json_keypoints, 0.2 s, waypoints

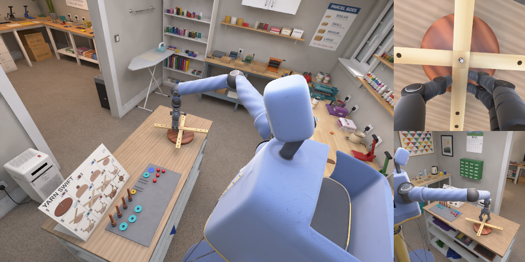R 859 -435 95, -4 -1 -100, -57 82 2, 27, tips 0 -25 175, 15 25 177, -15 25 177. Base. Camera 89 475 1093, 40 -65 -65, -78 -61 13
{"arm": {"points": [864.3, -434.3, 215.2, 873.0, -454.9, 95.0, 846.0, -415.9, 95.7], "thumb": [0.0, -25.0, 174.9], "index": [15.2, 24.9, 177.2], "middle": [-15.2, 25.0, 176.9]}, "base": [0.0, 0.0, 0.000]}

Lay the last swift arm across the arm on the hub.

{"arm": {"points": [863.6, -432.9, 214.4, 867.8, -447.5, 94.2, 849.3, -420.8, 94.7], "thumb": [0.0, 2.5, 163.0], "index": [15.2, 1.2, 168.3], "middle": [-15.2, 2.3, 168.3]}}
